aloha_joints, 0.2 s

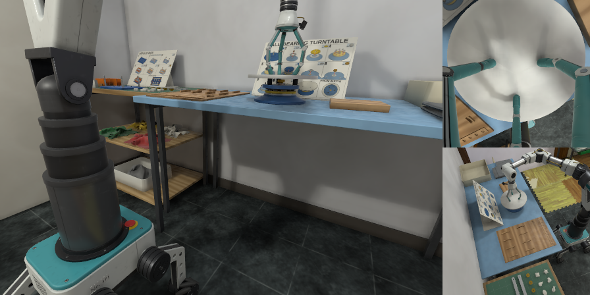R joints 104 58 -92 79 -88 94 -6, 610 -355 891, 0 -1 -100, -89 -46 1, 86, tips 0 -48 199, 43 25 199, -43 26 200. Torso joints 250. Base. Camera -246 -604 879, 81 49 -33, 52 -85 2
[1.813, 1.008, -1.608, 1.386, -1.532, 1.642, -0.100, 0.49, 0.000, -0.048, 0.199, 0.043, 0.025, 0.199, -0.043, 0.026, 0.200, 0.250, 0.000, 0.000, 0.000]

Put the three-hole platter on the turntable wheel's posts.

[1.811, 1.011, -1.608, 1.388, -1.532, 1.637, -0.101, 0.56, 0.000, -0.057, 0.200, 0.049, 0.028, 0.199, -0.049, 0.028, 0.200, 0.250, 0.000, 0.000, 0.000]
